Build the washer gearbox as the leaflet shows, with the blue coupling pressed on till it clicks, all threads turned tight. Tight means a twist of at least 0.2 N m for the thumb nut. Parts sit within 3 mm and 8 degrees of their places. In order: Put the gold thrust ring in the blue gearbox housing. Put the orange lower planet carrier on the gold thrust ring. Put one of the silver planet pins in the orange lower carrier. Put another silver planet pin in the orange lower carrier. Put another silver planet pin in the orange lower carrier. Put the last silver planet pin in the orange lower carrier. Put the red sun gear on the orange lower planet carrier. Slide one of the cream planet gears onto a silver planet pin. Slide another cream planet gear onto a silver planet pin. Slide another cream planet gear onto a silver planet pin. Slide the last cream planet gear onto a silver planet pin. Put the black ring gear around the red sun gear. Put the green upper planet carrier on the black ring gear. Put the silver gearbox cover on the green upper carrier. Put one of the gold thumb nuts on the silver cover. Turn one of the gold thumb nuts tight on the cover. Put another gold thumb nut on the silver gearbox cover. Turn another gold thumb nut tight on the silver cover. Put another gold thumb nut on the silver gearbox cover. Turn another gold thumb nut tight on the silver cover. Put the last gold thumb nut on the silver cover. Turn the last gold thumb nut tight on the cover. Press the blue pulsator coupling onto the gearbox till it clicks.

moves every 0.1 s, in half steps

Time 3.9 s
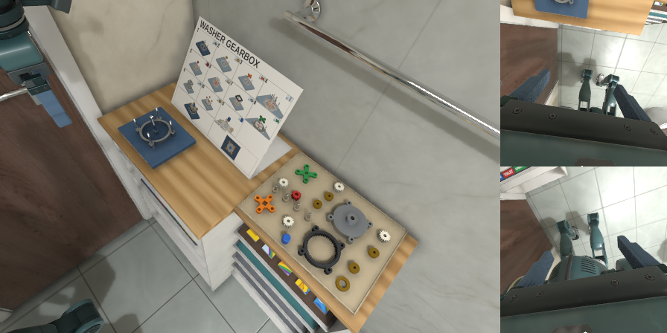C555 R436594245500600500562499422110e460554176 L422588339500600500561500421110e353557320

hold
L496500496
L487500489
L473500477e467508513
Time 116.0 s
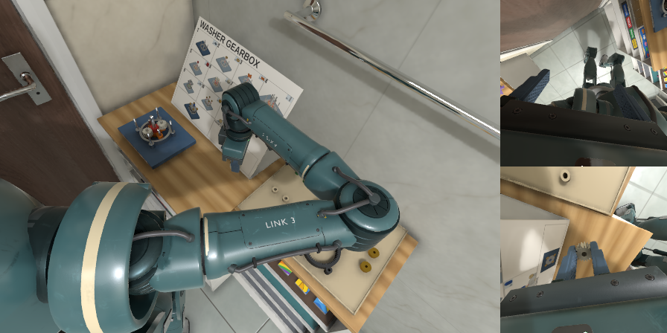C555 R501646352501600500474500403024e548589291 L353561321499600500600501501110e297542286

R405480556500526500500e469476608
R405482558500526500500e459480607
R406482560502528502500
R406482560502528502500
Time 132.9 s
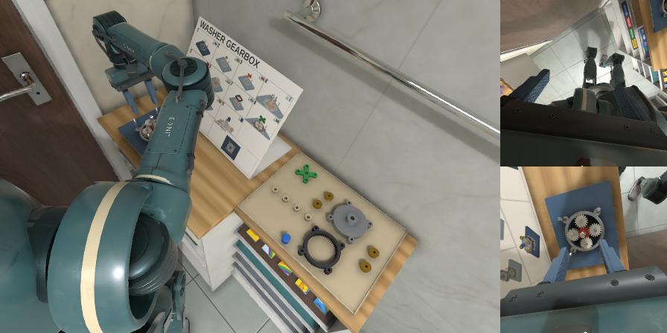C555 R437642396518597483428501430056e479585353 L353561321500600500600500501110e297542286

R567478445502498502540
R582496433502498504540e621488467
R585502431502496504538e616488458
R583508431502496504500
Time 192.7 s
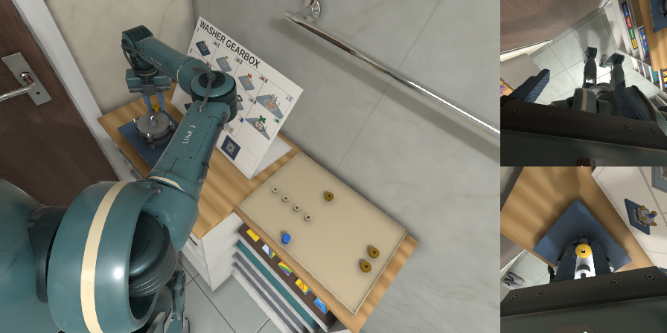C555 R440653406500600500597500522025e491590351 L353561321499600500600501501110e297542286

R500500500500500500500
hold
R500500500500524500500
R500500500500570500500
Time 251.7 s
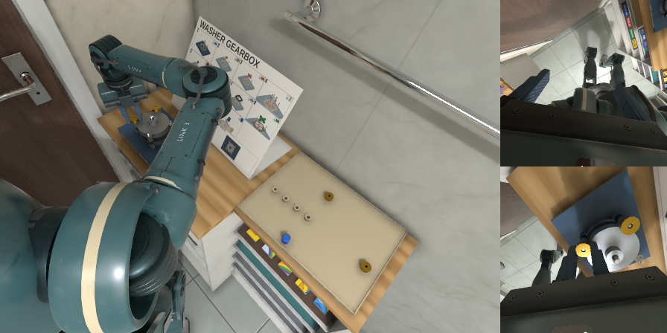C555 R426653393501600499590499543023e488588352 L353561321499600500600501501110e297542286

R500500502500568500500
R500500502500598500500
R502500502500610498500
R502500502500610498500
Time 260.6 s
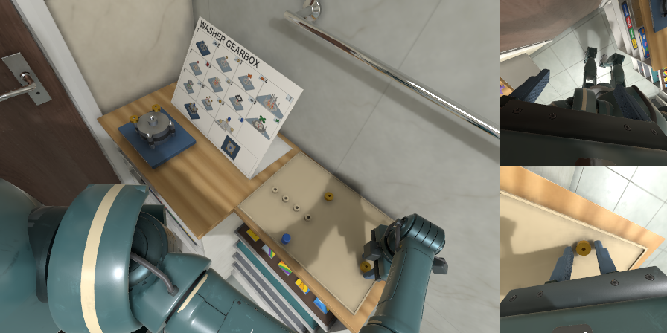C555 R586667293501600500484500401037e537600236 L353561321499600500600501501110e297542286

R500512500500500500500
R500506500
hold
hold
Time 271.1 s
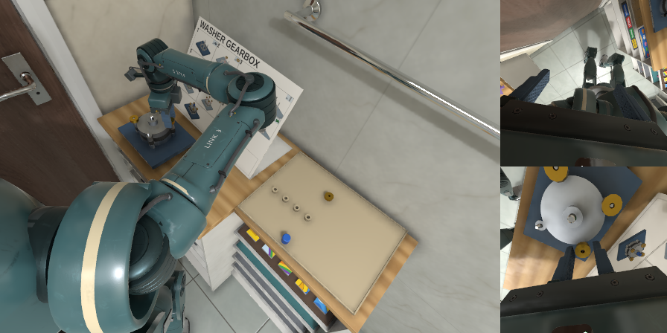C555 R453652392501600501505499600032e508584344 L353561321499600500600501501110e297542286

R500500500500386498500
R500500500500386500500
R500500500500386500500e500496500
R500502500500386498500
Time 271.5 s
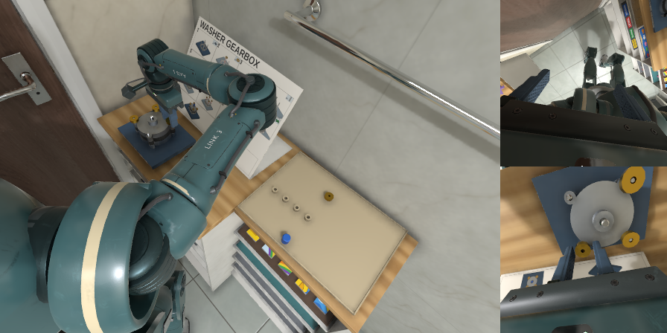C555 R453653392501600501422500563032e509585344 L353561321499600500600501501110e297542286

R500500500500384498500
R500500500500386500500
R500500500500388500500
R500500498500386498500
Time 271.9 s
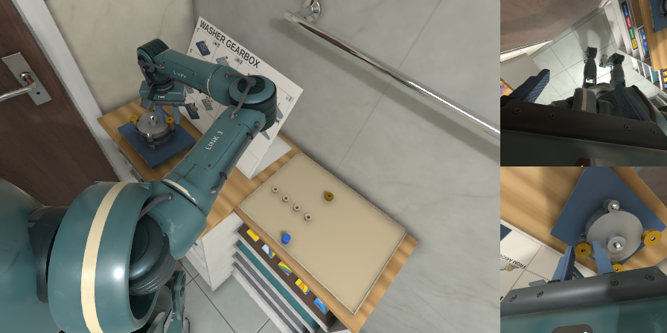C555 R453653392500600501401501485032e509586344 L353561321499600500600501501110e297542286

R500500498500384498500
R500502500500386498500e500500500
R500502500500388500500
R500500500500384500500
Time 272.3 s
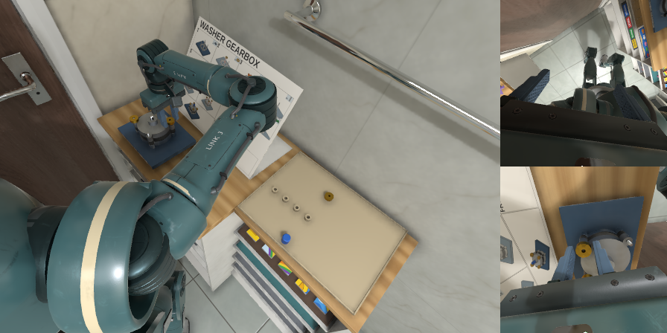C555 R452653392500600501437501422032e509586344 L353561321499600500600501501110e297541286

R500500500500386498500
R500500500500386498500
R500500500500386500500e500496500
R500500500500386500500
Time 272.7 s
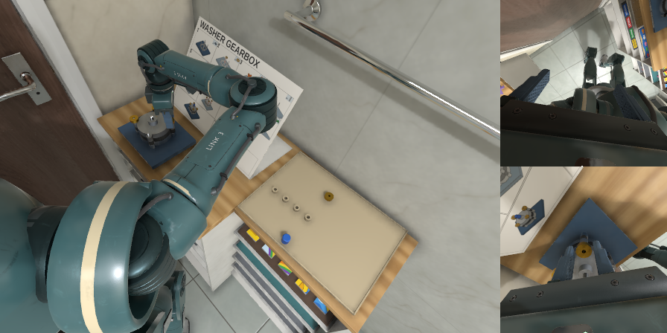C555 R453653392500600501526501403032e509587344 L353561321499600500600501501110e297542286

R500500500500386498500
R500500500500386498500
R500500500500386498500
R500500500500384498500
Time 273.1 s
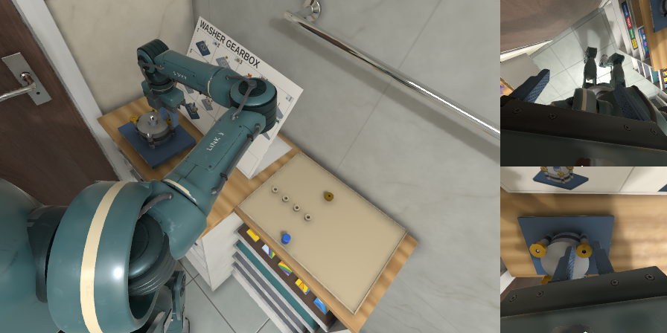C555 R453653392501600501589500454032e509587344 L353561321499600500600501501110e297541286

R500500498500386498500
R500500498500386498500
R500502500500394498500e502496498
R500502500498432500500
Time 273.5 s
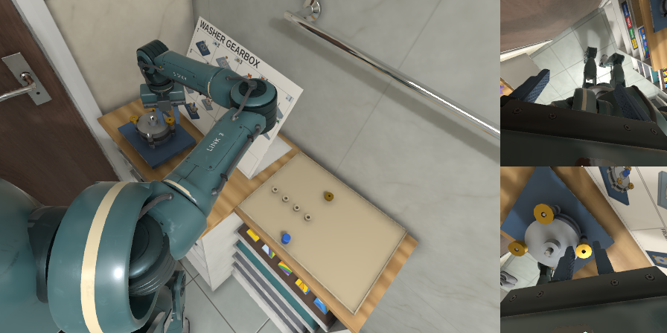C555 R453653392501600502595499530032e509587344 L353561321499600500600501501110e297542286

R500500500498474500500
R500498500500496500500
R500500500502500500481
hold
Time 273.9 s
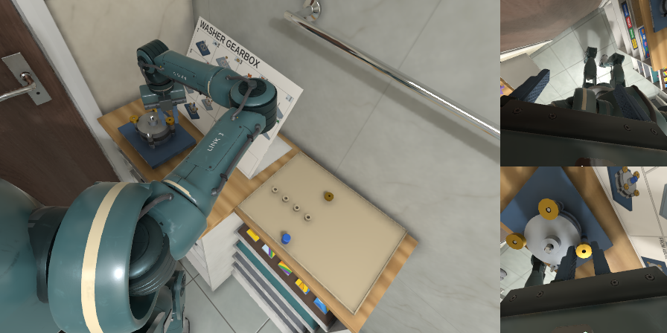C555 R453653392501600502594499535024e509587344 L353561321499600500600501501110e297542286

hold
hold
R500500500498508500500
R500500500498548500500
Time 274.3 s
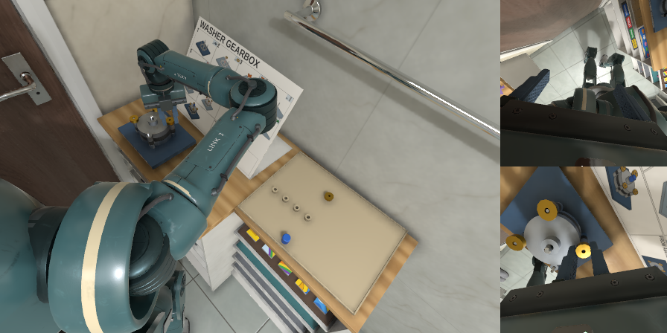C555 R453653392500600501595499533023e509587344 L353561321499600500600501501110e297542286

R500500500500590500500
R500500500500610502500
R500500500500614502500
R500500500500614502500
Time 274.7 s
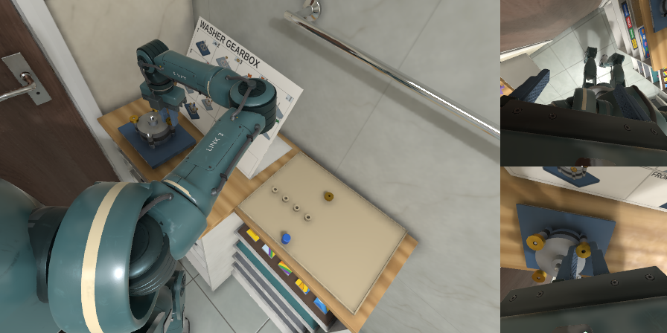C555 R453653392501600501588500452023e509587344 L353561321499600500600501501110e297542286

R500500500500614502500e500496500
R500500500502614502500
R500500500502614502500
R500500500502614504500
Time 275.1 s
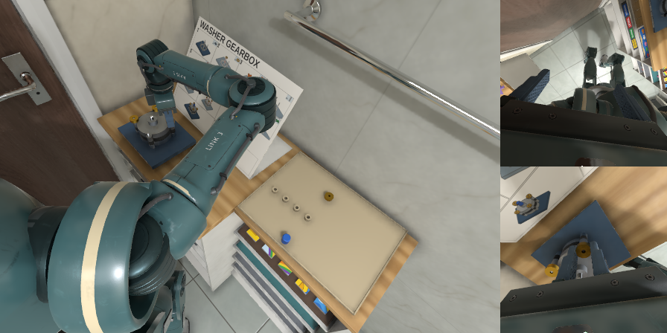C555 R453653392501600501524500403023e509587344 L353561321500600500600500501110e297542286

R500500500502614504500
R500500500502614502500e500492500
R500500500502614502500
R500500500502614502500
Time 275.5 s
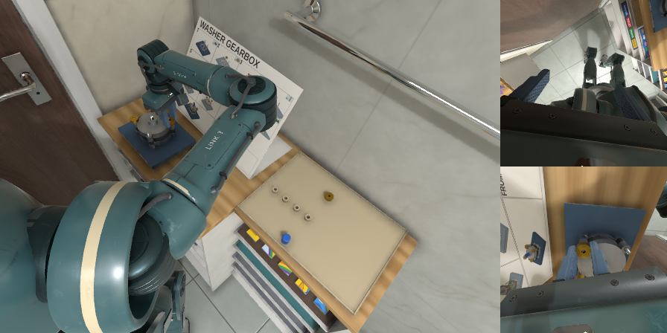C555 R453653392500600501444501417023e509586344 L353561321500600500600500501110e297541286

R500500500502614502500
R500498500500614502500
R500498500500616502500
R500498500500616502500
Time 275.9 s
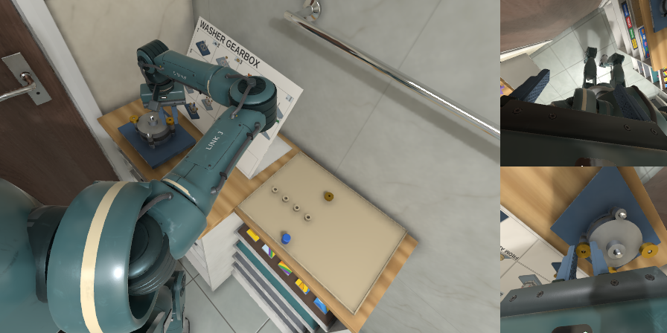C555 R453653392501600501401501487023e509586344 L353561321500600500600500501110e297542286

R500498500500614502500e496492502
R500498500500612502500
R500498500502614502500
R500498500502614502500
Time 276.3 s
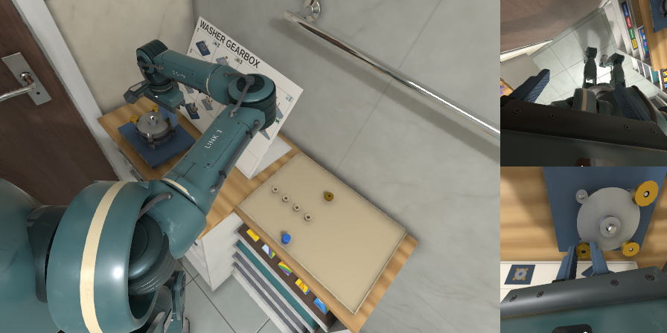C555 R453653392501600501423500564023e509585344 L353561321499600500600501501110e297541286

R500498500502616502500
R500498500500616502500
R500498500502614504500
R498498500502616502500e502492498
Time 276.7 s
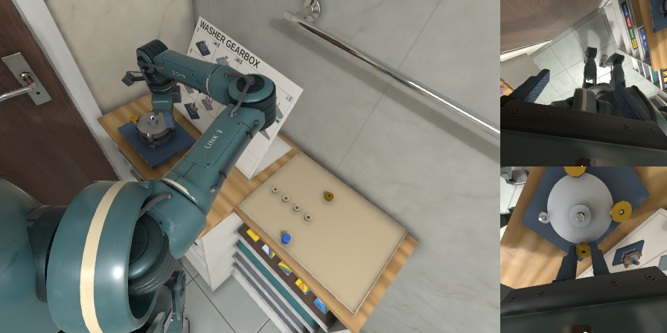C555 R453653392501600501497499600023e509585344 L353561321500600500600500501110e297541286

R498498500502606502500
R500498500502568502500
hold
hold
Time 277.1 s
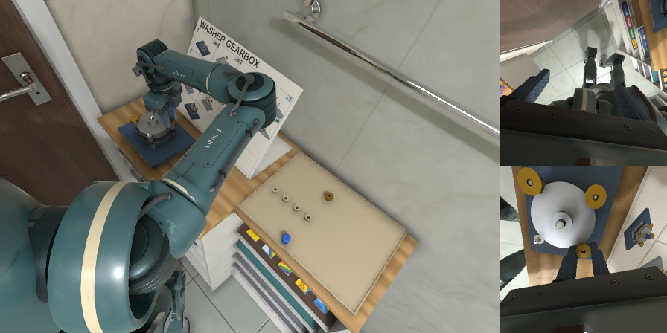C555 R453653392501600501537499593023e508584344 L353561321499600500600501501110e297542286

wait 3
R500496500
hold
hold
R500496500500502500510
R500496500500502500509
hold
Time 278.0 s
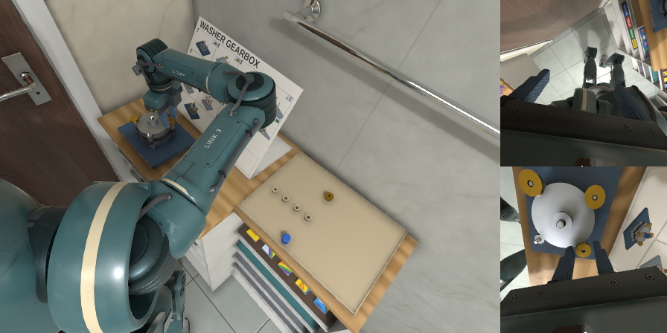C555 R453652392501600501537499593032e508584344 L353561321499600500600501501110e297542286

hold
R500502500500474500500
R500502500500430500500
R500500500500398500500
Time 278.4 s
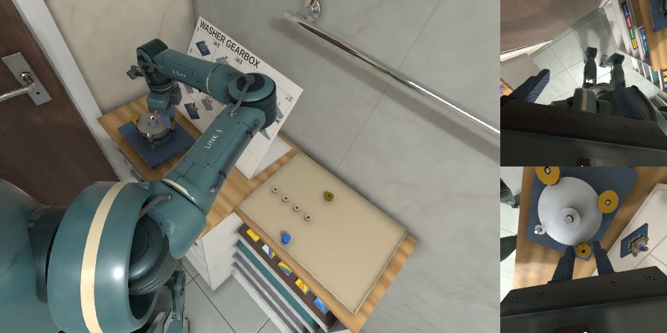C555 R453653392501600501505499600032e509585344 L353561321499600500600501501110e297542286

R500500500500388498500
R500500500500386498500e500500500
R500500498500384498500
R500500500500384500500
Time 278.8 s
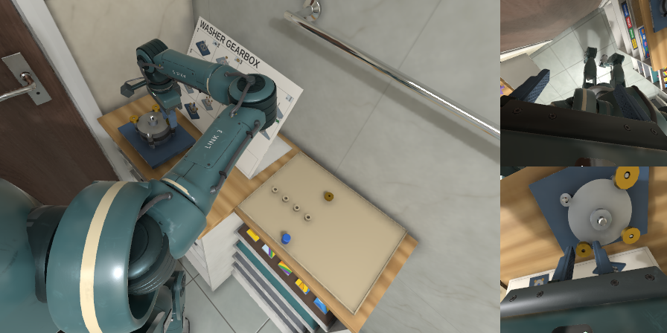C555 R453652392501600501429500571032e509585344 L353561321500600500600500501110e297541286

R500502500500386500500
R500500500500386498500
R500500500500386498500e498494500
R500500500500386498500
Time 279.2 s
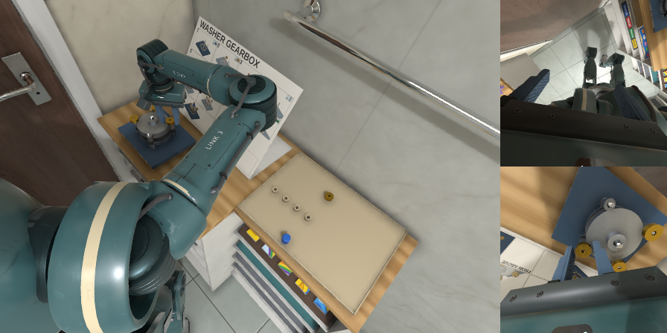C555 R453653392501600501400501495032e509586344 L353561321499600500600501501110e297542286

R500500500500386498500
R500498500500386500500
R500500500500386500500
R500500500500386498500
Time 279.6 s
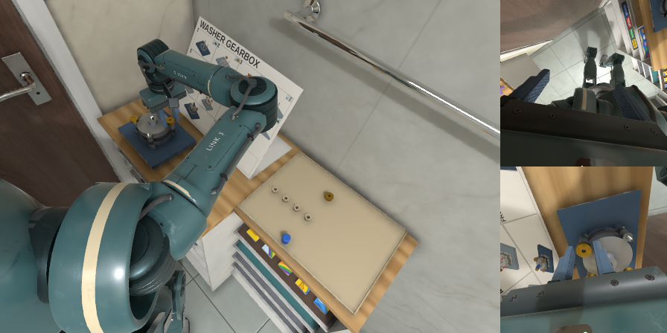C555 R453653392500600502437501423032e509586343 L353561321499600500600501501110e297542286

R500500500500384498500
R500500500500386498500e500498500
R500500500500386500500
R498500500500386500500
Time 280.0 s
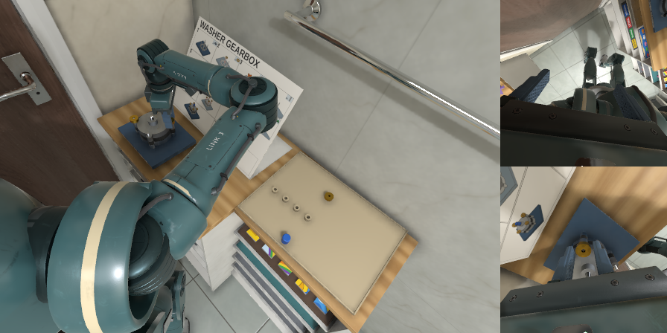C555 R453652392500600502515501401032e509586343 L353561321500600500600500501110e297542286

R500502500500384498500
R500500500500386498500
R500500500500386498500e496496502
R500500500500386498500
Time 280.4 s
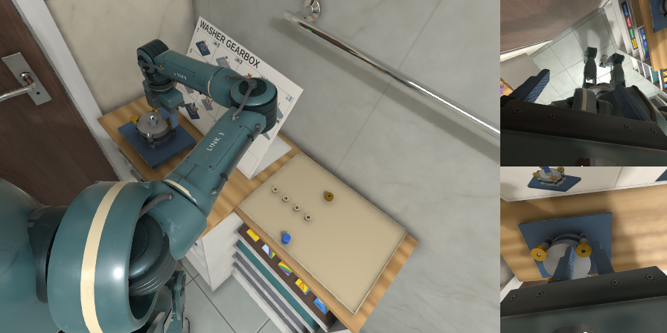C555 R453653392500600501577501436032e509587343 L353561321500600500600500501110e297542286

R500500500500384498500
R500500500500384498500
R500500500498386498500
R500500500498412500500
